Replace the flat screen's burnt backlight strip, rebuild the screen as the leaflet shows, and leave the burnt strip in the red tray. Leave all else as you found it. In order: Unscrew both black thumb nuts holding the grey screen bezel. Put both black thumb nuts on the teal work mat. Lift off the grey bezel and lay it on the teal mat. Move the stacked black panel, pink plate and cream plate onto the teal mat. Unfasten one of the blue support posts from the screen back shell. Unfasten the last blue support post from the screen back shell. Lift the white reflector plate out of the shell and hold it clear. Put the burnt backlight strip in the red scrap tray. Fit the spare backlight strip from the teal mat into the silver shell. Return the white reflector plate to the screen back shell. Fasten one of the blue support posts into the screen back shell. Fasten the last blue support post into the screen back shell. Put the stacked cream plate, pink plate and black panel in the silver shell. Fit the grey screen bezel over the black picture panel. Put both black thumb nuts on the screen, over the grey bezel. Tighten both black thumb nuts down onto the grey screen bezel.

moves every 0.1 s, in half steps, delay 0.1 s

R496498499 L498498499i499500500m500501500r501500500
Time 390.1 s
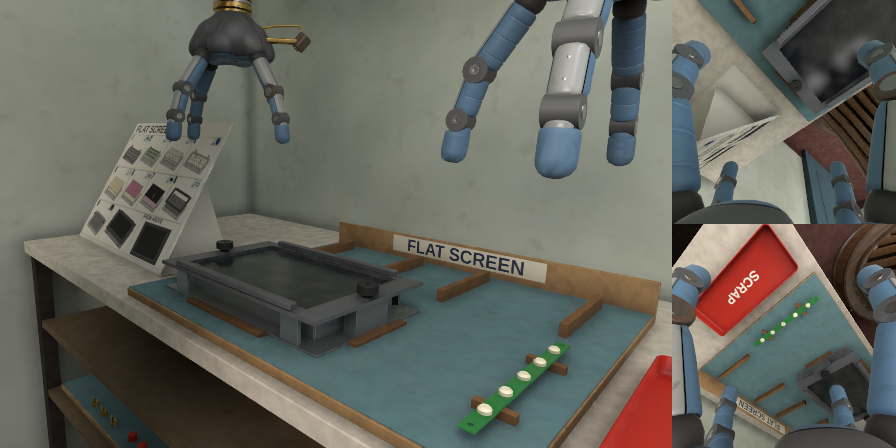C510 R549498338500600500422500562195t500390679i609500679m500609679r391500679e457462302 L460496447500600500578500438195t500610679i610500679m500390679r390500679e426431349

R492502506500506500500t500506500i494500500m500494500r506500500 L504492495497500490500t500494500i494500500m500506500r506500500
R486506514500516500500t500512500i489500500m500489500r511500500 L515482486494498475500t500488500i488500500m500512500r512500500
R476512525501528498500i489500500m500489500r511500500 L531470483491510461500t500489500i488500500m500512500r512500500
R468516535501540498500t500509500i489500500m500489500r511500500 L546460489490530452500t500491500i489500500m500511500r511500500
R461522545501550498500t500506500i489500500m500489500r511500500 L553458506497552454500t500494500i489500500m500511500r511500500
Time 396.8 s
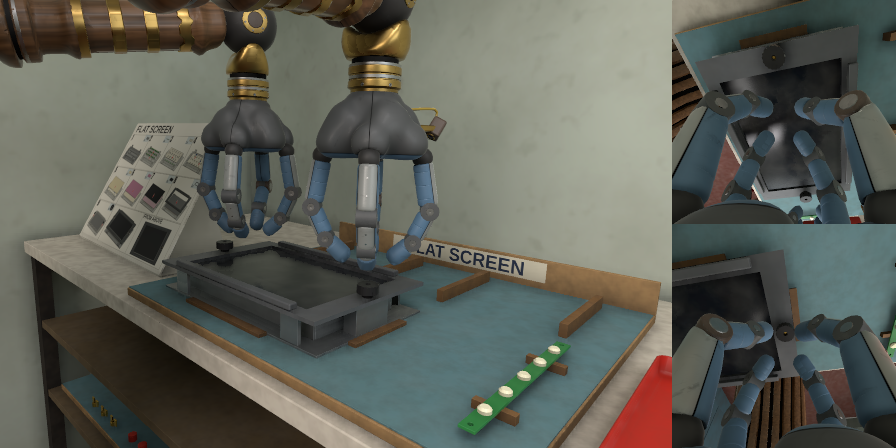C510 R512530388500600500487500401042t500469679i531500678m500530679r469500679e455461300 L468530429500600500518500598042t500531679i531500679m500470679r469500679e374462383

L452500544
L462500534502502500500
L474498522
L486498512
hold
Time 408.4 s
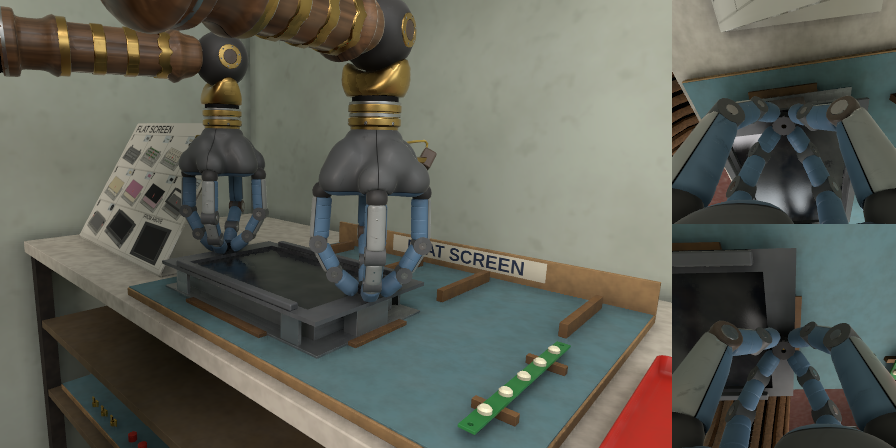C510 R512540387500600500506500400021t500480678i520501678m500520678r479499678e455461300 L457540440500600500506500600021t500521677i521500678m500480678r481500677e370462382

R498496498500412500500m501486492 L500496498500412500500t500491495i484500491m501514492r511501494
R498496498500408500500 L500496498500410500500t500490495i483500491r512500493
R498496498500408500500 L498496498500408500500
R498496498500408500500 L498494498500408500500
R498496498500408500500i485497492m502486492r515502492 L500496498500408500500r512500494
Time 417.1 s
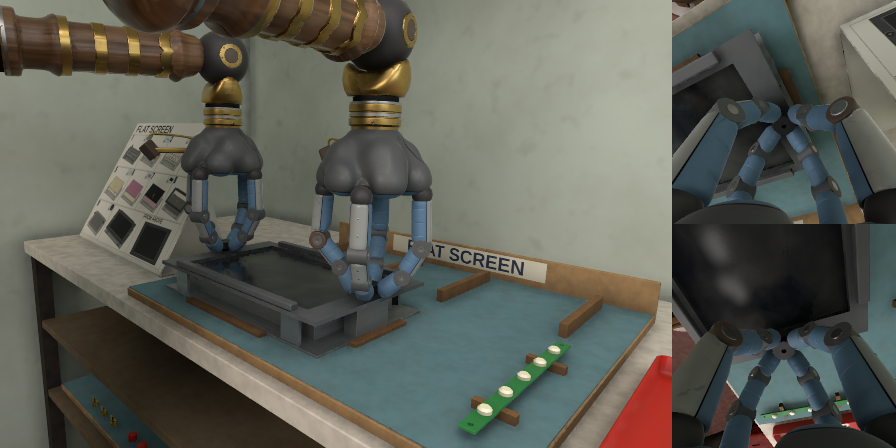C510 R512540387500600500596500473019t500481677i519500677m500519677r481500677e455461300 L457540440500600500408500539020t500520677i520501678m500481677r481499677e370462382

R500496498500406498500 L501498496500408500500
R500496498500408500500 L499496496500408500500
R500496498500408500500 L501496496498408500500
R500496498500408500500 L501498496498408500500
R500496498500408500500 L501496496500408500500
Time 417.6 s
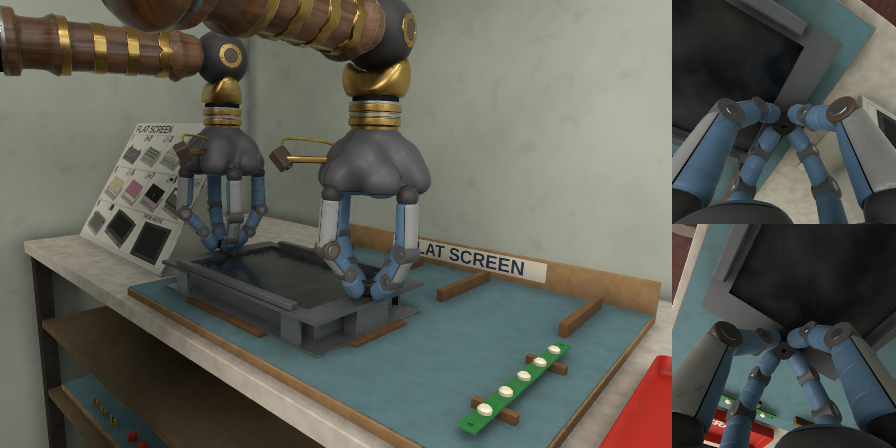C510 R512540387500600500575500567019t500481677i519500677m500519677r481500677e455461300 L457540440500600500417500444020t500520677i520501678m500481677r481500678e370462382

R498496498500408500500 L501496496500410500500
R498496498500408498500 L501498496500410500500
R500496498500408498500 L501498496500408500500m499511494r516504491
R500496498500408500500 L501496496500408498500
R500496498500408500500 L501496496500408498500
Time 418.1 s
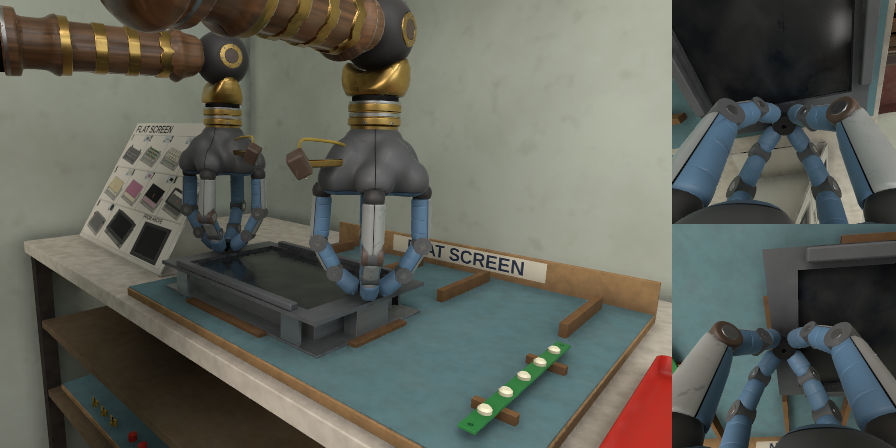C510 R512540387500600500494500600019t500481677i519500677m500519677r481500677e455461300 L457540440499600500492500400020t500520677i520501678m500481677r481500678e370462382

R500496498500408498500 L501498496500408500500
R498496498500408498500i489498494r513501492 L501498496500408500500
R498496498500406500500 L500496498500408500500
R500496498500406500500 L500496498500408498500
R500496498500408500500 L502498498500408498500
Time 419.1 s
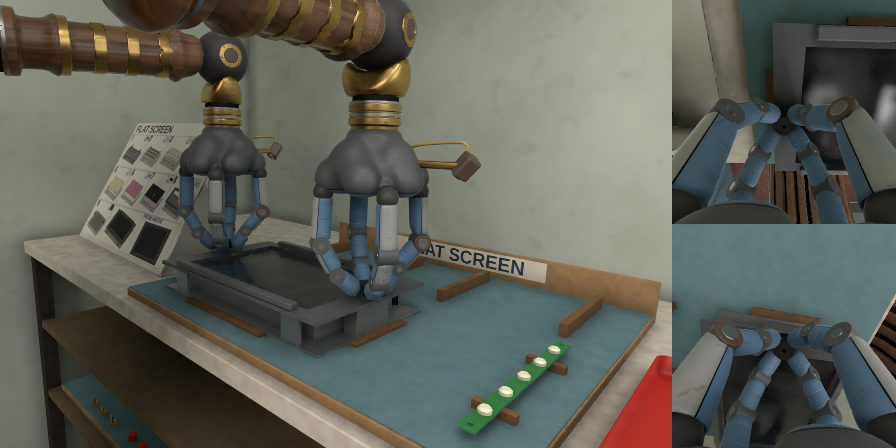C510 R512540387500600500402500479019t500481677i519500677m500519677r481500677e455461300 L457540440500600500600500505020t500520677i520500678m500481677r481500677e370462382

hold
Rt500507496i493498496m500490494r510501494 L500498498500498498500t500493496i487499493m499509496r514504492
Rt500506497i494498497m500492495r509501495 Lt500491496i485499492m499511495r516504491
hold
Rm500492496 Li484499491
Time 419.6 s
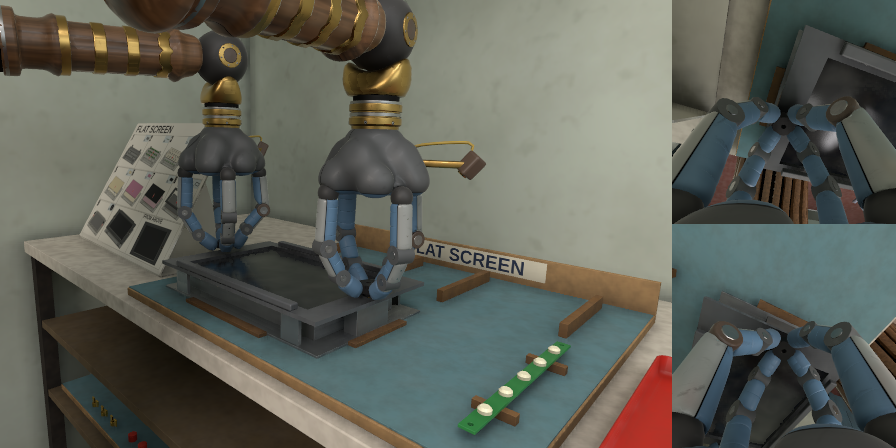C510 R512540387500600500412500453020t500481677i520500677m500520677r480500677e455461300 L457540440500600499594500534020t500520677i520500678m500480677r481500677e370462381

Lt500491495
hold
R498494498
hold
Rt500507496i493499496m500490495r510500495
Rt500508496i491499496m500488494r512500494
Lt500492495i486499492m499510495r515504491
Rt500504498i496499498m500495497r505500497 L500498498500502500500t500497498i493499497m499505498r507502497
Rt500499500i501500500m500501500r500501500 L500496498500504500500t500501500i501500500m500499500r499500500
R500494498500508500500m500502500r499500500 L500496498502510500500
R500496498500518500500t500498500i502500500m500502500r498500500 L500498498502518500500t500501500i501500500m500498500r498500500
R498498498500536500500t500498500i502500500m500502500r498500500 L500498498500536500500t500502500i501500500m500498500r498500500
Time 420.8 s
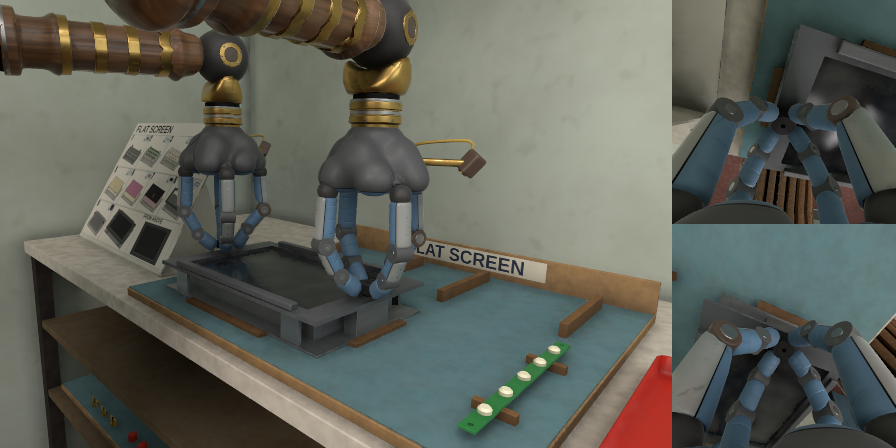C510 R512539387500600500410500457023t500479678i521499677m500521678r478500678e455461300 L457539440500600500596500529023t500521678i522500679m500478678r479500678e370462381

R498498498500556500500t500496500i504500500m500504500r496500500 L498498498500556500500t500504500i503501500m500497500r496500500
R498498498500572500500t500495500i505500500m500505500r494500500 L498500500500572498500t500506500i506501499m500494500r494500500
R500500498500584500500t500495501i505500501m500505501 L498500500500584498500t500505501i505500500r494500501
R500500498500590500500i504500501r497500501 L498498500500590500500
R498498500500592500500m500502501r498500501 L498498498500592500500t500502501m500498501
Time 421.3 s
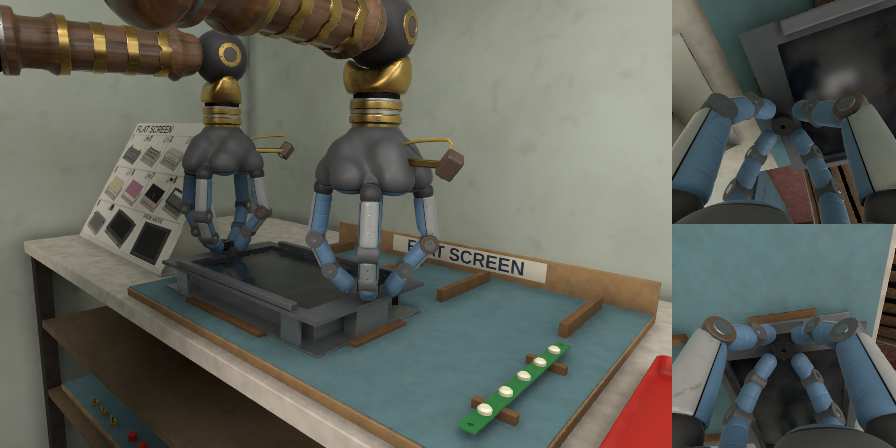C510 R512539387500600500402500521034t500473678i526499678m500527678r473500678e455461300 L457539440500600500594500465035t500527678i528500678m500472678r473500678e370462381

R498498500500592500500t500499500 L498498498500592500500
R498498500500592500500i501501501m500501500 L498498500500590500500r499500500
R498498498500592500500 L500498500500590500500
R498498498500592500500 L500500498500592500500
R498500498500592500500 L498500498500592500500
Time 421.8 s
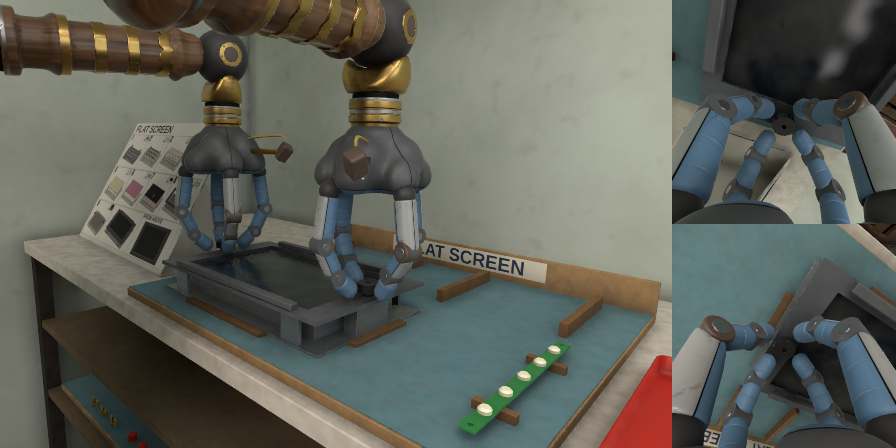C510 R512539387500600500456500590037t500472679i528500679m500528678r471500679e455461300 L457539440500600500531500405038t500529679i528500679m500471679r472500679e370462382

R500500500500590500500 L498498498500590500500
R500498500502590500500 L498498500500590500500
R498498498502592500500 L498498500500592500500
R496498497500592500500 L500498498500592500500
R498498500500592500500 L500498498500590498500
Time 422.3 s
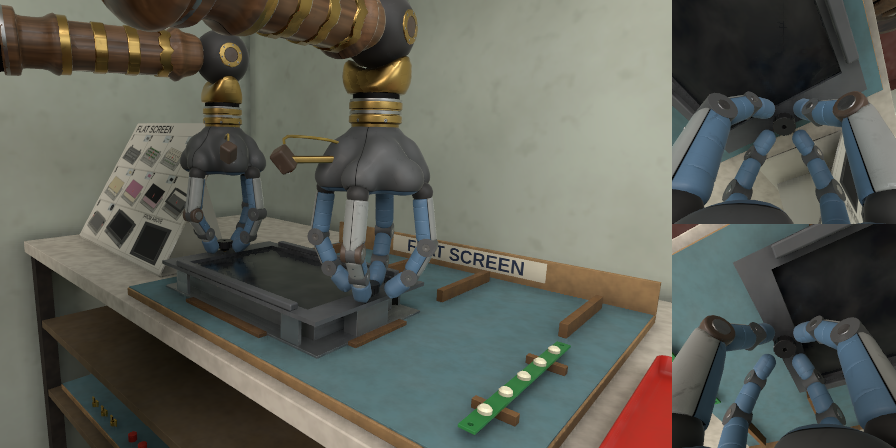C510 R512539387500600500542500591037t500472679i528500679m500528678r471500679e454461300 L457539440500600500445500416038t500529679i528500679m500471679r471500679e370462382

R500498500500592500500 L498498500500590498500
R500498498500592500500 L498500500500592500500
R498498498502592500500 L498500498502592500500
R498500498502590500500 L498498498502590500500
R498500498500590500500 L498498498500590500500
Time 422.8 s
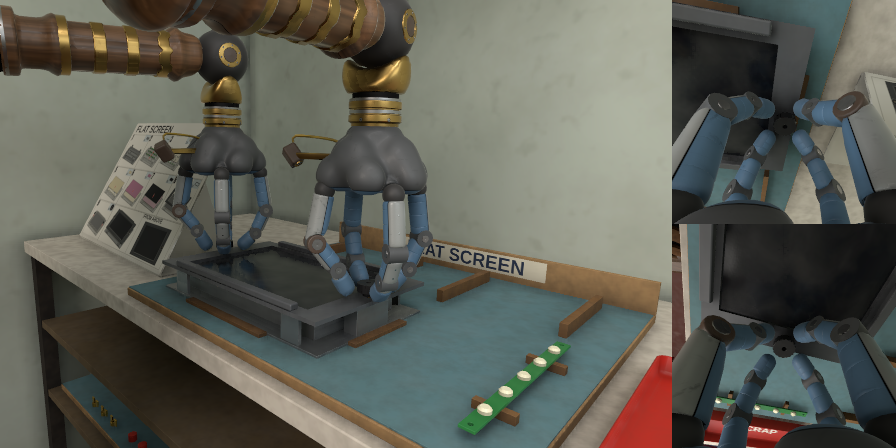C510 R512539387500600500597500523037t500472679i528500679m500528678r471500679e454461300 L457540440500600500401500490038t500529679i528500679m500471679r471500679e370462382

R498498500500592500500 L500498498500592500500
R498498500502592500500 L500498500500592500500
R500498498502592500500 L498498500500590500500
R500498498500592500500 L498498498500590500500
R498498498500592500500 L498498498500592498500
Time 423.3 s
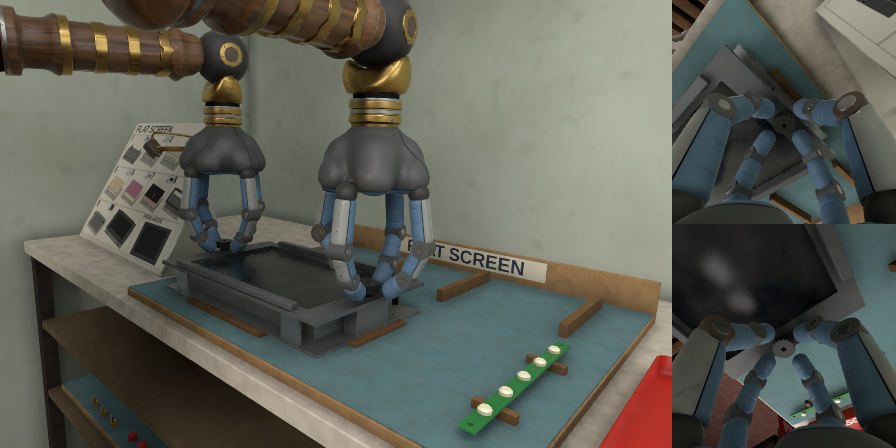C510 R512539387500600500579500438037t500472679i528500679m500528678r471500679e454461300 L457539440500600499430500571038t500529679i528500679m500471679r471500679e370462382

R498500498500592500500 L498500500502592498500
R498500500500590500500 L498500500502590500500
R498498500500590500500 L500498498500590500500
R498498500500582500500 L500498498500582500500
R498498498500548500500 L498498498500548500500
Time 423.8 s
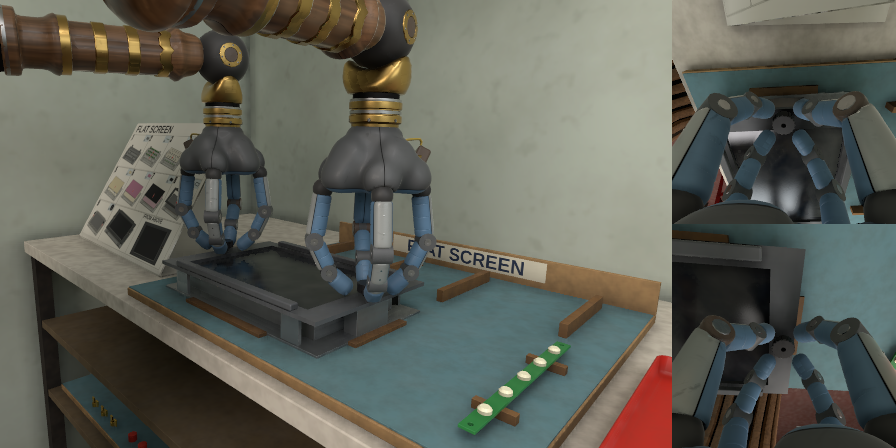C510 R512539387500600500502500400037t500472679i528500679m500528678r471500679e455461301 L457539440500600499510501599038t500529679i528500679m500471679r471500679e370462382

hold
hold
R500498500500500498500
hold
Rt500503500i496500500m500498500r503500500 Lt500497500i497500500m500504500r503500500
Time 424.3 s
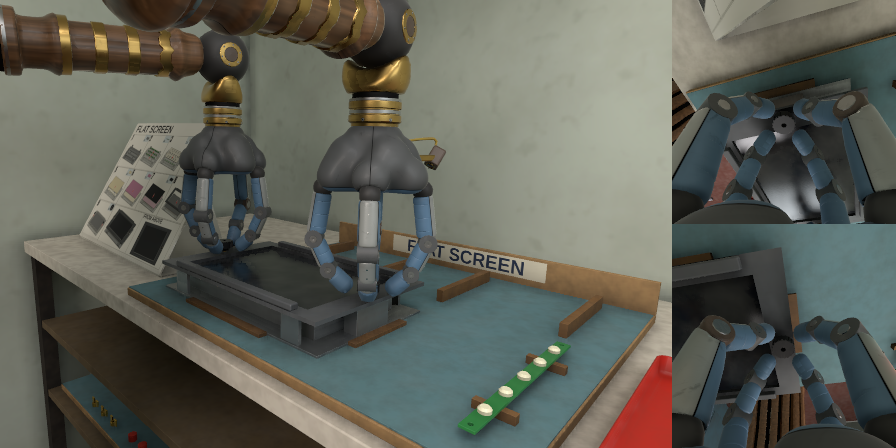C510 R512539387501600500488500401037t500472679i528500679m500528678r471500679e454461300 L457539440500600499524501597038t500529679i528500679m500471679r471500679e370462382

R498500498t500509500i491500500m500492500r509500500 Lt500491500i491500500m500509500r508500500
R498500498502498500500t500512500i488500500m500489500r512500500 Lt500488500i488500500m500512500r512500500
Rt500505500i494500499m500490500r507500500 Lt500498499i496500499m500504498r503500499
R498498498500496500500i494500499m500495500r506500500 L498498500500496500500t500495497i491500496m500509495r509500496
R498498498500490500500t500504498i494499497m500496498r505500497 L500500498500488500500t500491494i486500491m500514492r513500492
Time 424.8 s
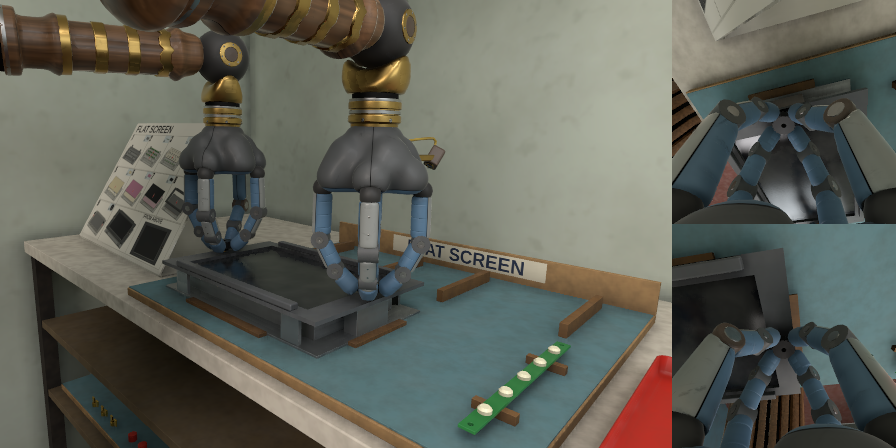C510 R512539387500600501489501401021t500480680i520500680m500521679r479500680e454461300 L457539440500600499523501597022t500521680i521500680m500480679r480500679e370462382

R498500498500480500500t500510495i488500494m500491494r512500493 L500498498500480500500t500488494i484500491m500515492r516500491
R498500498500460500500t500514493i482500490m500484490r518500489 L500496498500462500500t500493497i490500494m500508496r509500495
R498498498500442500500t500514493i481500489m500483490r519500489 L500498498502442500500
R498498498500424500500m500484491r518500490 L500496498502424500500t500493496i489500494m499509495r509501495
R498498498500412500500 L498496498500412498500t500491495i486500493m499512494r512501494
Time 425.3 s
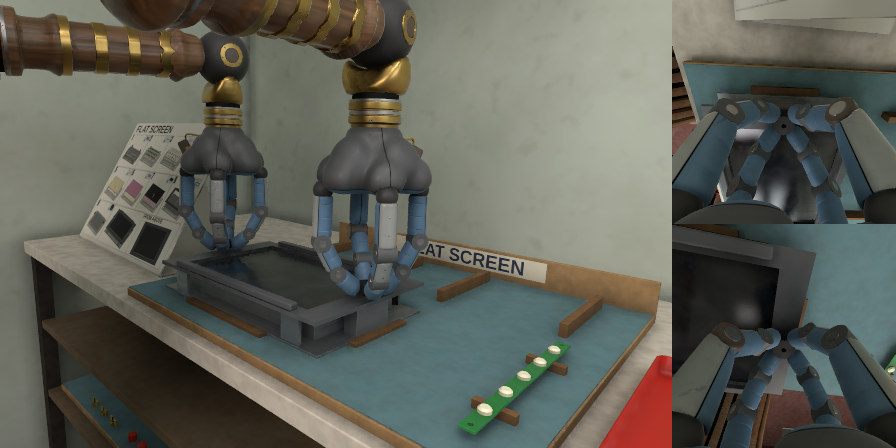C510 R512539387500600501527501404019t500481679i519500679m500519678r481500679e454461300 L457540440500600500485500599019t500520678i520501678m501481677r481500677e370462382

R498498498498408500500i482499490 L498498498500408498500t500490494i484499491m499513493r513501492
R498498498498408500500 L498498498500408500500
R498498498500408500500 L498498498498408500500r514501492
R500498498500408500500 L500496498498408500500i485500492
R500498498500408500500 L500496498500408502500
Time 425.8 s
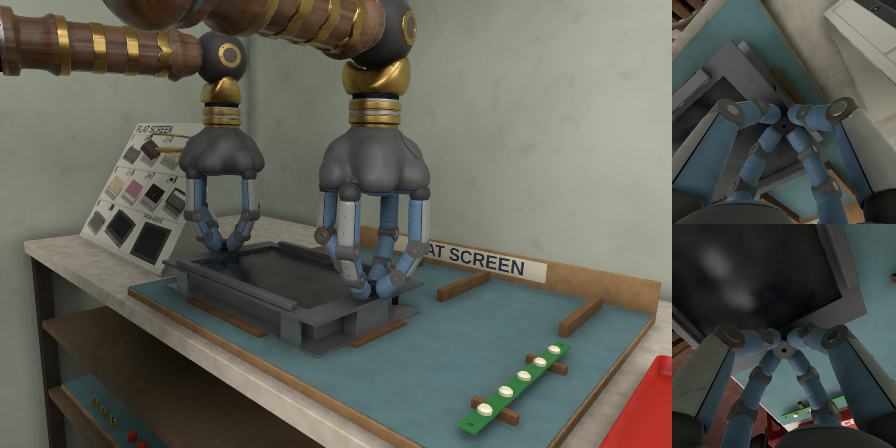C510 R512539387500600500592500461019t500481679i519500679m500519678r481500679e454461300 L457540440501600500413501550019t500520678i519500678m500482677r481500677e370462381

R500498498500406500500 L498498498500408502500
R500498498500406500500 L498496498500408500500
R500498498500408498500 L498496498500408500500
R498498498500408498500 L499498496500408500500
R500498498500408500500 L501498496500408500500
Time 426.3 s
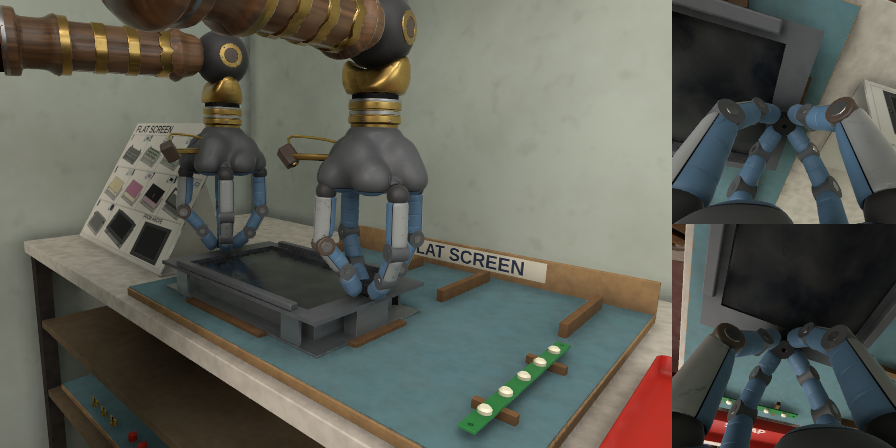C510 R512539387500600500587500549019t500481679i519500679m500519678r481500679e454461300 L457540440500600500407500463019t500520678i519500678m499481677r481500677e370462382

R500498498500408500500 L501496496500410500500
R500498498500408500500 L501496496500410500500
R500498498500408498500 L501498496500408500500
R500498498500408498500 L501498496500408500500
R500498498500408500500 L501496496500408498500
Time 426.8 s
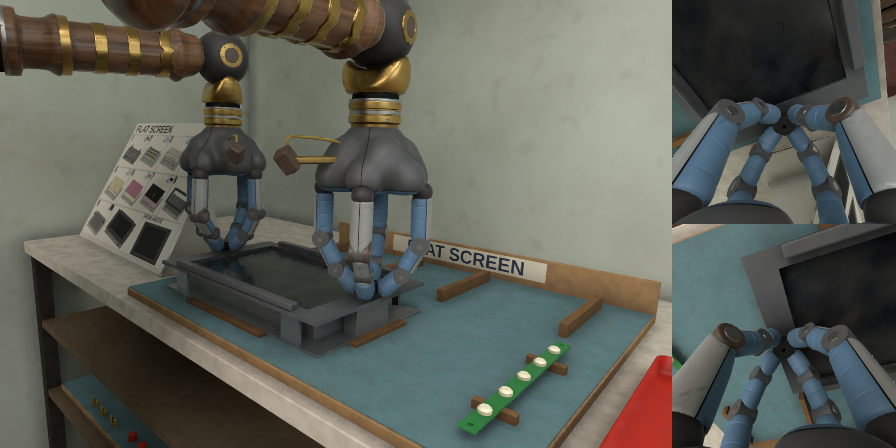C510 R512539387500600500516499599018t500481679i519500679m501519678r481501679e454461300 L457540440500600500471500404019t500520677i519500678m499481677r481500677e371462382

R498498498500408500500 L500498498500408498500
R498498498500408498500 L500498498498408500500
R498500498500408498500m499484491r517498490 L501498496498408500500
R498500498498408500500 L501498496500408500500
R498498498498406500500 L501498496500410500500i486502492m501512494r515501491
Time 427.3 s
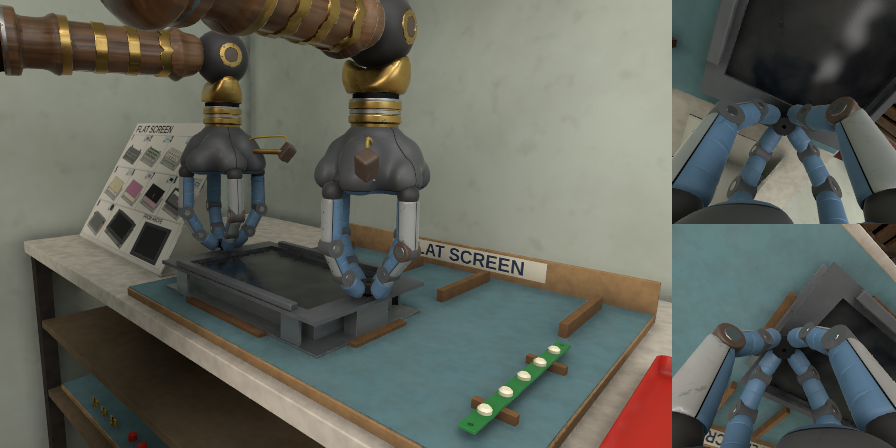C510 R512539387500600500432500574018t500481679i519500679m501519678r481501679e454461300 L457539440500600500557500418019t500519677i519499678m499481677r481500677e371462382

R500498498500406500500 L500498498500410500500
R500498498500408500500 L500498498500408500500
R498498498500408500500 L501498496500408500500
R498500498500408500500 L500498498500408500500
R500500498500408498500 L500498498500408500500
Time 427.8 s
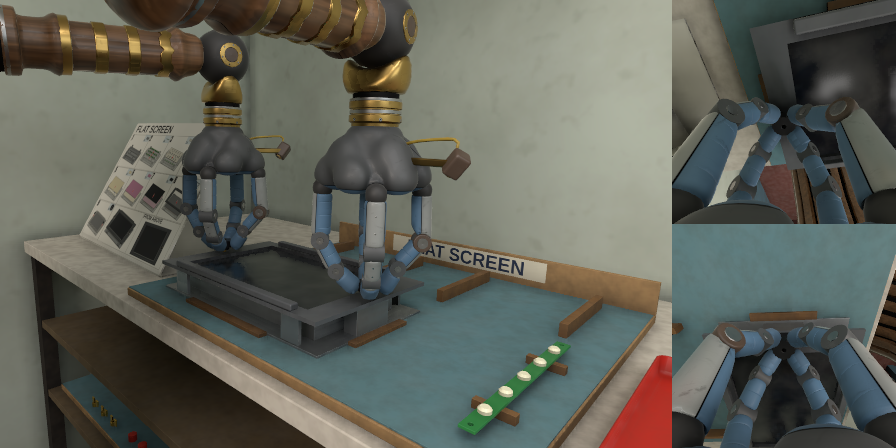C510 R512539387500600500400500492018t500481679i519500679m500519678r481500679e455461300 L457539440500600499600500493019t500519677i520500678m500481677r481500677e371462382

R500496498500430498500 L500496498502430500500
R498492498500468500500 L500492498502468498500
R498492498 L500492498
hold
hold
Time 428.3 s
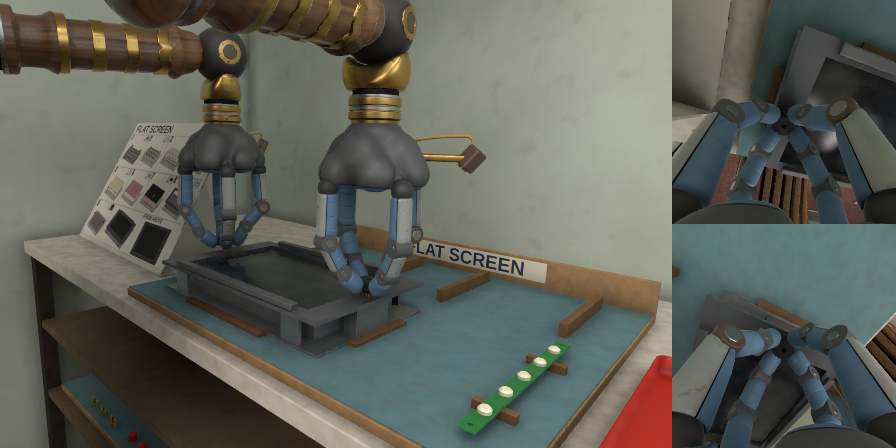C510 R512538387500600500412500452018t500481679i519500679m500519678r481500679e455461300 L457538440500600500594500534019t500520677i520500678m500481677r481500677e370462381

hold
hold
hold
R498500500
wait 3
R500486498502502500500 L500484498500502500500i485502491r515502492
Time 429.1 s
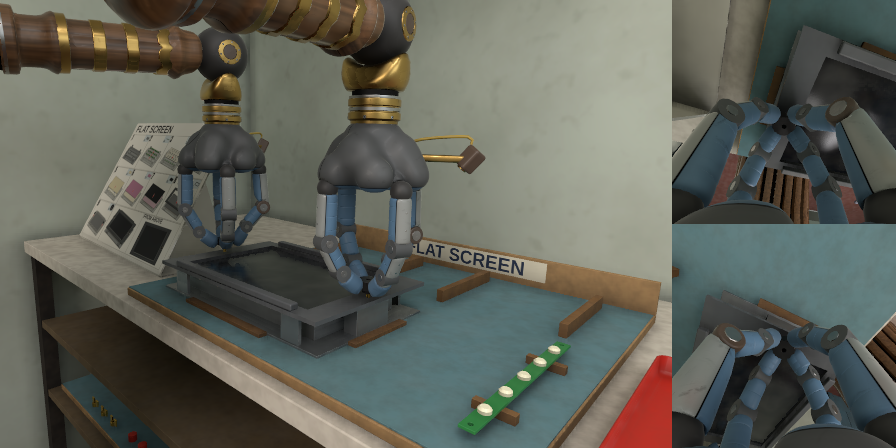C510 R512539387500600500412500453018t500481679i519500679m500519678r481500679e455461300 L457538440500600500594500534019t500520677i520500678m500481677r481500677e370462381

R501474496502508500500t500513493i482499490m499484491r517497491 L504472501500506500500
R504478490500522500500 L511476504500518500500
R505488485498538500500 L521484508500532500500t500494497i490502495m500506498r510501495
R509492481500556500500 L536490512500550500500t500493496i489502494m500506497r511501494
R512496478500572500500 L548494518500568500500t500492496i487502493m500508496r513502493
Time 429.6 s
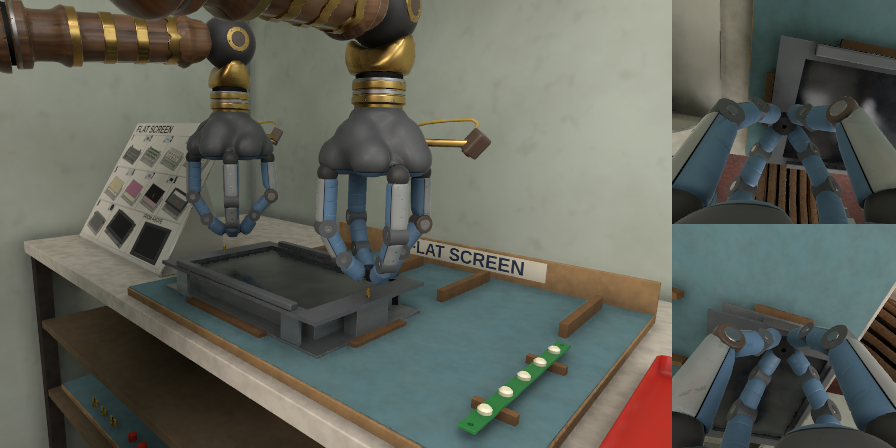C510 R513534385500600500403501474018t500481679i519500679m500519678r481500679e454461299 L461534441500600500599500515019t500520677i520501678m500481678r481500677e373462383

R515498472500582500500 L555498522500580500500t500491495i486502492m500511494r514502492
R517498471500588500500 L559500522500586500500t500490495i485502491r515502491
R515500470500590502500 L561500523500588500500
R513502470500590502500 L561500525500588498500
R513502472500588500500 L561502525500588498500
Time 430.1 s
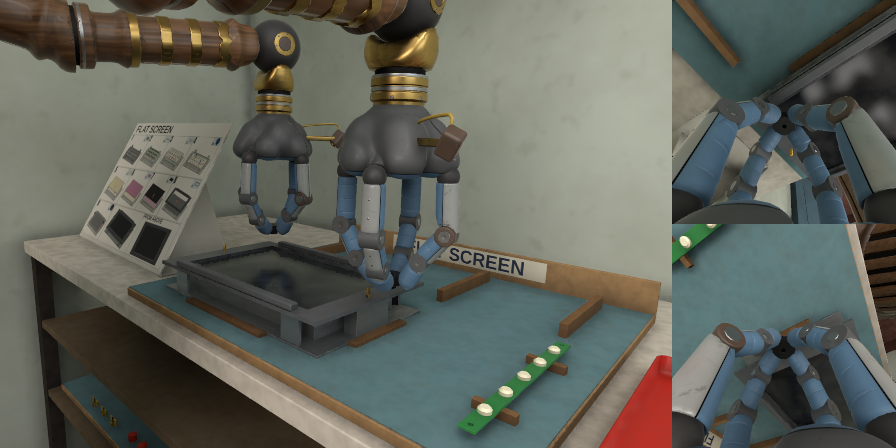C510 R518534378500600500416500554018t500481679i519500679m500519678r481500679e452462297 L477534448499600500579500439019t500520678i519501677m500482677r481501677e387459393

R515502472500588500500 L561502525500588498500
R517504473500590500500 L561500525500588498500
R515508472500590500500 L561500525500588498500
R515512472500588500500 L561502525500588498500
R515516472500586500500 L561504525500588498500
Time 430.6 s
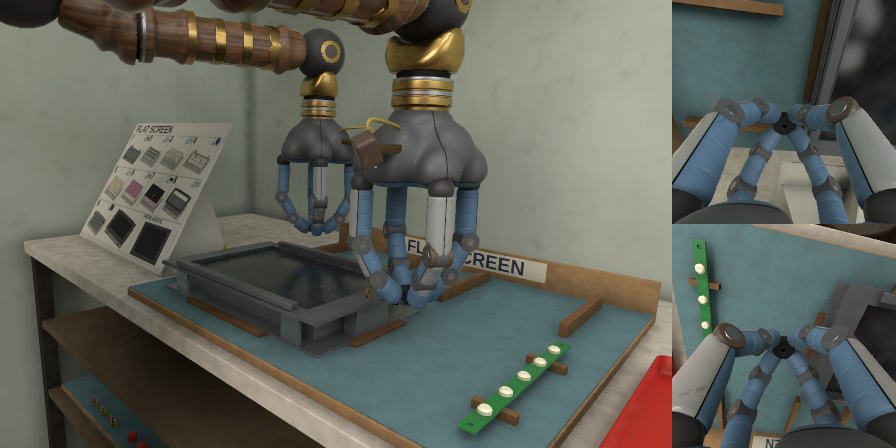C510 R522536370500600500487500599018t500481679i519500679m500519678r481500679e451462294 L495535455499600500505500400019t500520678i519501677m500482677r481501677e402453405

R513518474500578500500 L553508521500580498500
R510522477500568500500 L546512518500568498500
R507526483500554500500 L534518514500552498500
R504526487500540500500 L525520510498538498500
R504528490500526498500 L517522507498528498500
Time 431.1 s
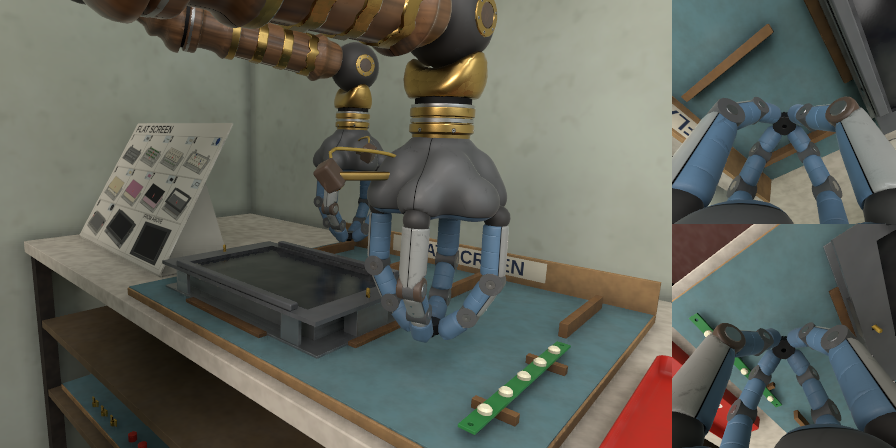C510 R526543364500600500550500586018t500481679i519500679m500519678r481500679e450462293 L509540461499600500443499418019t500520678i519501677m500482677r481501677e417443416

R501530494500516498500 L511524504500520498500
R499528496500508500500 L506528501500512498500
R498524498i482498490r517498491 L504528501500508498500
R498514500 L502526500
L498524500
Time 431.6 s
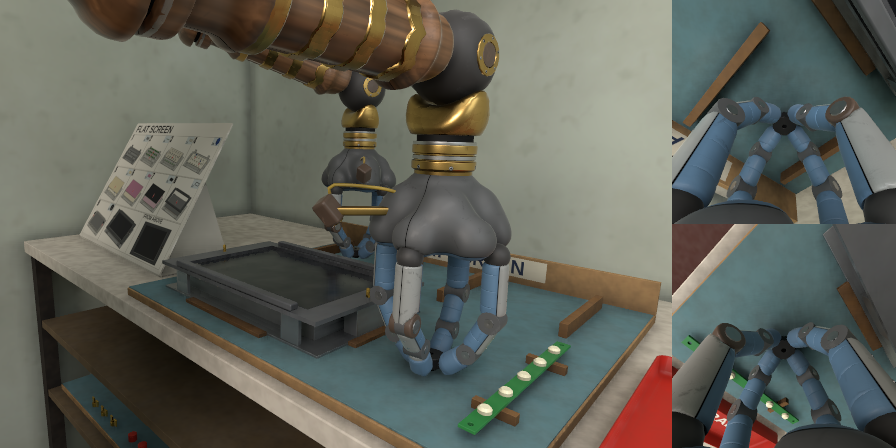C510 R526550363500600500560500580018t500481679i519500679m500519678r481500679e451462293 L512547462500600499431499427019t500520678i519501677m500482677r481501677e425436419

L496512499i485502492m500509495r515501491
hold
Lt500491496i488502494m500507498r513501493
Lt500493496i490501495m500504498r511501494
R498500500500502500500t500510495i486498493m500488494r513499494 Lt500495497i492501496m500503499r508501496
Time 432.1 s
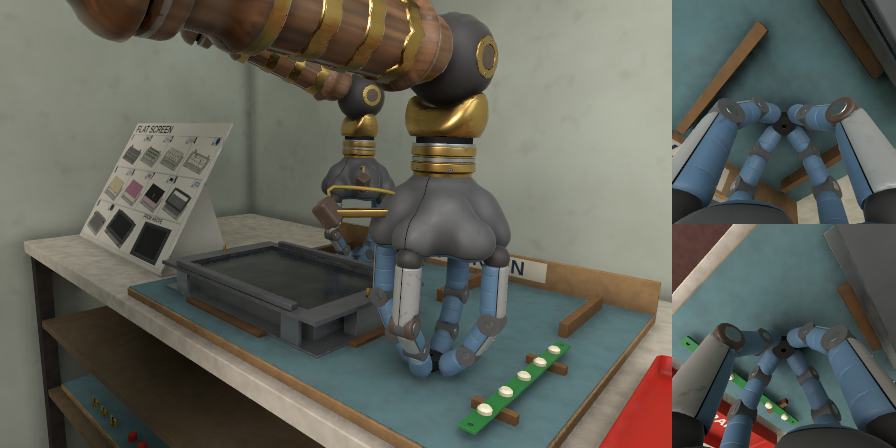C510 R526551363500600500559500580018t500481679i519500679m500519678r481500679e450462293 L512551462500600499431500428019t500520678i520501678m500481678r481500677e427434420

Rt500504498i495499498m500496498r504500498 Lt500498499i497500499m500502499r503501499
Rt500499500i501500500m500501500r499500500 Lt500501500i500500499m500500499r500501500
Rt500499500i501500500m500501500r499500500 Lt500501500i501500499m500499499r499500499
Rt500498500i502500500m500502500r498500500 Lt500502499i502500499m500498499r498500499
Rt500498500i502500500m500502500r498500500 Lt500502500i502500500m500498500r498500500
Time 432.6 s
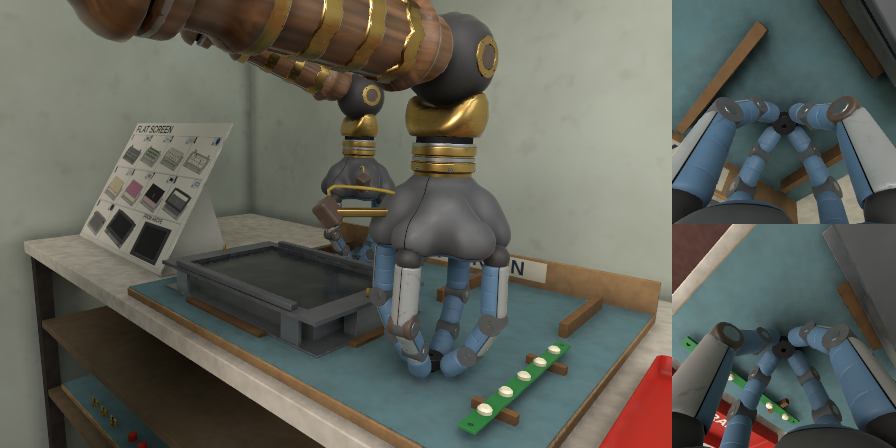C510 R526551363500600500560500580022t500479679i520500679m500521679r479500679e451462293 L512551462500600499431500427022t500522678i522501678m500480677r480501677e427434420

Rt500494499i506500499m500506499r495500499 Lt500506500i506500500m500493500r494500500
Rt500490499i511500499m500510500r490500499 Lt500507501i507500501m500492501r492500501
Ri509500500m500508501r492500500 Lt500506501i507500501m500492501r493500501
Rt500495500m500505501 Lr495500502
Lm500497501
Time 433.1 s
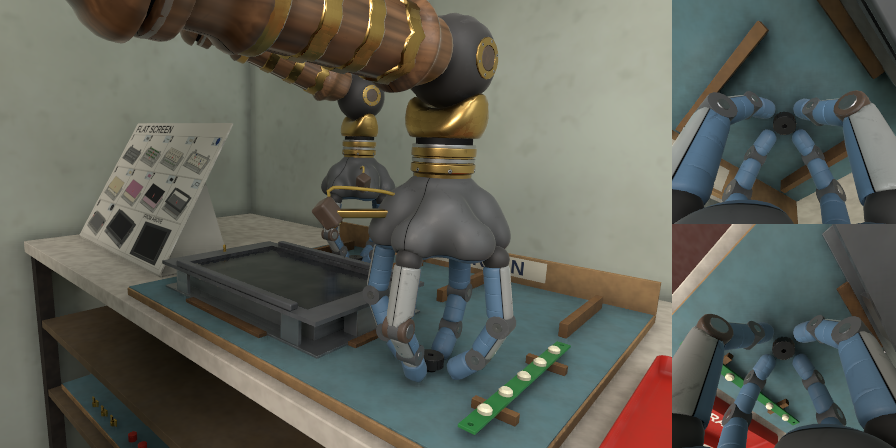C510 R526551363500600500560500580041t500469678i530500679m500530679r470500679e451462293 L512551462500600499431500427038t500529678i529501678m500471678r472501678e427434420

Lt500501500
R498496500 L498494498r499499500
R498480500t500501500 L498478498
R498462498 L496460497
R498450498 L491448492r499500500
R498446500 L488442486
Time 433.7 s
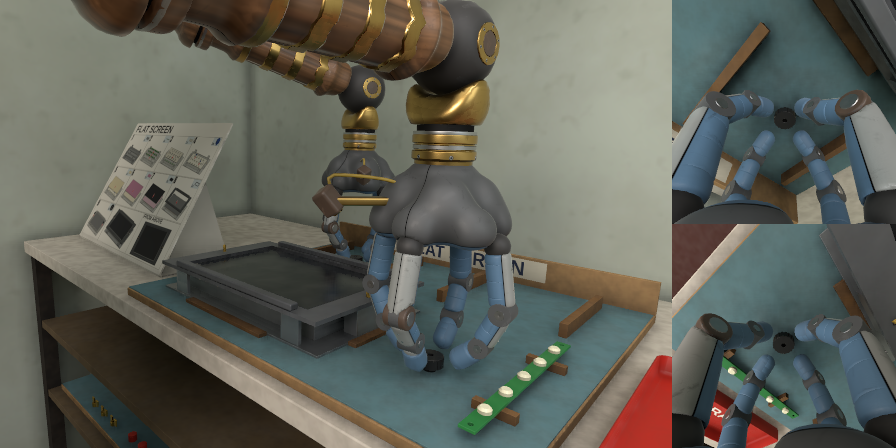C510 R526547363500600500560500580042t500469679i531500679m500530679r469500679e450462293 L512546462500600500431500427041t500530679i530501679m500470679r470500679e424437419

R498452500 L482446473
R500464500 L475456457
R500480500 L464472437
L455486421
L450496412
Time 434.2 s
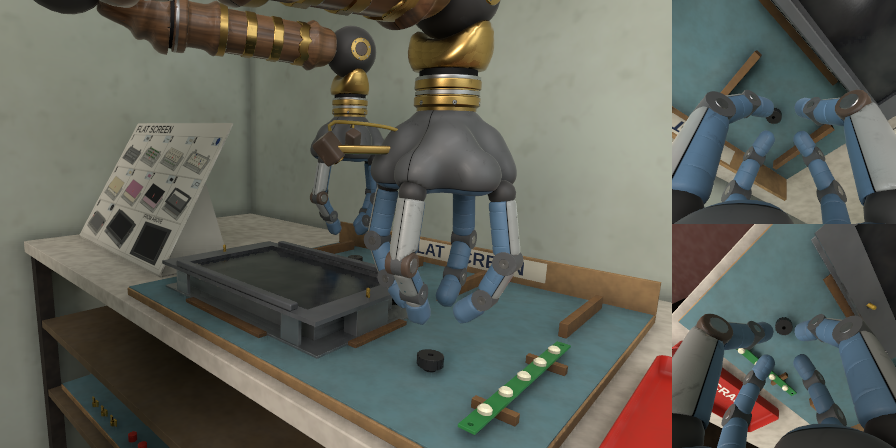C510 R526536363500600500560500580041t500469679i531500679m500530679r469500679e449462292 L507534454501600500431500427041t500530679i530501679m500470679r469500679e410448411

L449498410
L447500408
L447502408
L452502414
L457500423
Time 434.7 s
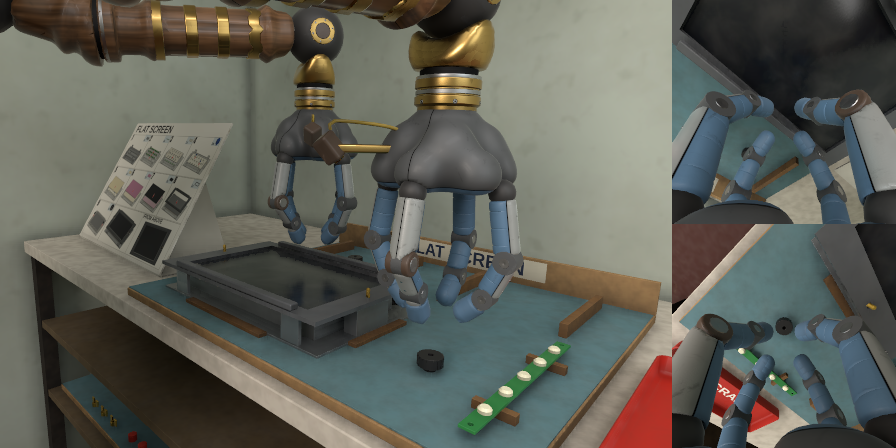C510 R526536363500600500560500580041t500469679i531500679m500530679r469500679e449462292 L492533427501600500431501427041t500530679i530501679m500470679r469500679e392458395

L466500441
L476500461
L487500480
L495500493
hold
